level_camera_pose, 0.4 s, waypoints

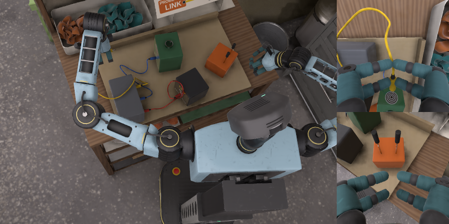R 433 1245 667, -53 77 36, 56 0 83, 12, tips 19 -14 109, 19 14 109, -19 14 109, -19 -14 109. L -175 1208 651, 0 100 1, -34 -1 94, 0, tips 19 7 109, 19 -8 109, -19 -11 108, -19 11 108. Base. Camera 2285, 6 94 33, 100 -7 0
R608811417447577536556500583012t500500500i500500500m500500500r500500500 L456802413500600501466499594000t500500500i500500500m500500500r500500500 B500500500

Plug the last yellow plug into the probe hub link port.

R608811417447577536556499583012i500499500 L475791405501600500487500599000t500497498i500505497m500503498r500497498
